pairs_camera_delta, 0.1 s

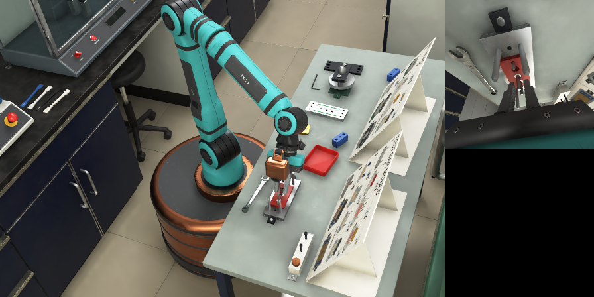R 189 129 1735, -10 95 29, 90 21 -37, 19. Camera 1370, -13 -71 -69

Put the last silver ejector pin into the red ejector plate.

position x=-1 y=-5 z=-5
